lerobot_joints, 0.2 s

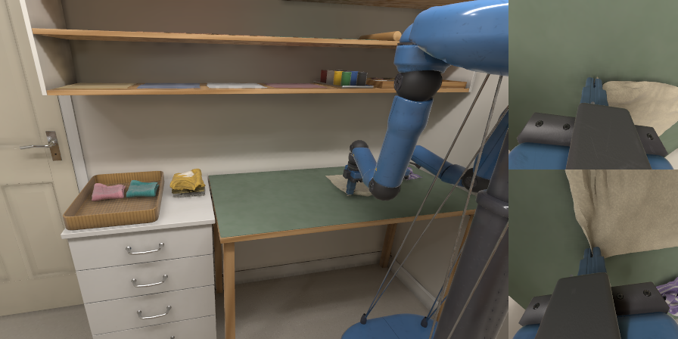R joints -15 5 99 -1 -100 -75, 475 -119 30, 9 0 -100, 100 -1 9, 2. L joints -14 6 99 -1 -100 103, 479 118 30, 9 0 -100, 100 -2 9, 2. Torso joints 701. Base. Camera -646 844 620, 91 -20 -36, -21 -98 2
{"right_j1.pos": -14.5, "right_j2.pos": 5.2, "right_j3.pos": 99.5, "right_j4.pos": -1.3, "right_j5.pos": -99.6, "right_j6.pos": -74.9, "right_grip.pos": 3, "left_j1.pos": -14.5, "left_j2.pos": 6.0, "left_j3.pos": 98.7, "left_j4.pos": -1.2, "left_j5.pos": -99.7, "left_j6.pos": 103.1, "left_grip.pos": 2, "t1.pos": 701.3, "forward.pos": 0.0, "left.pos": 0.0, "turn_left.pos": 0.0}

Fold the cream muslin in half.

{"right_j1.pos": -15.7, "right_j2.pos": 0.8, "right_j3.pos": 104.6, "right_j4.pos": -1.3, "right_j5.pos": -100.5, "right_j6.pos": -73.8, "right_grip.pos": 6, "left_j1.pos": -15.6, "left_j2.pos": 1.5, "left_j3.pos": 104.0, "left_j4.pos": -1.3, "left_j5.pos": -100.8, "left_j6.pos": 104.2, "left_grip.pos": 1, "t1.pos": 701.3, "forward.pos": 0.1, "left.pos": 0.0, "turn_left.pos": 0.0}
